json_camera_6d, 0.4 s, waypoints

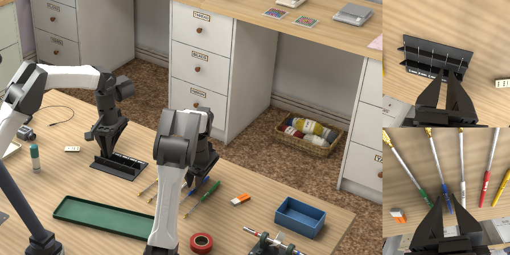R 6 175 1809, 8 68 73, -82 -37 43, 24. L -261 81 1896, 12 86 49, -89 -12 43, 13. Camera 1978, 3 -83 -56
{"right": {"position": [0.006, 0.175, 1.809], "rotation": [-0.560, 0.639, -0.528, -0.824, -0.366, 0.432], "gripper": 0.024}, "left": {"position": [-0.261, 0.081, 1.896], "rotation": [-0.435, 0.487, -0.757, -0.893, -0.124, 0.433], "gripper": 0.013}}

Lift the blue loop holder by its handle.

{"right": {"position": [0.006, 0.181, 1.815], "rotation": [-0.560, 0.639, -0.527, -0.824, -0.366, 0.432], "gripper": 0.024}, "left": {"position": [-0.260, 0.087, 1.900], "rotation": [-0.433, 0.489, -0.757, -0.894, -0.123, 0.432], "gripper": 0.013}}
